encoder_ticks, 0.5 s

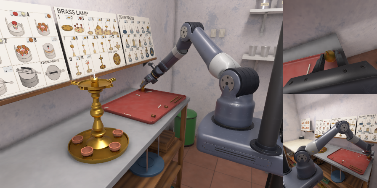R joints 35 64 60 61 29 97, 694 -332 51, 72 0 -69, 0 -100 0, 35. Torso joints 479. Base. Camera 1 829 427, 49 -81 -31, -85 -52 0
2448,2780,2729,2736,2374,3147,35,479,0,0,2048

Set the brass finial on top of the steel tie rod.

2426,2660,2819,2706,2472,3109,8,480,0,0,2048
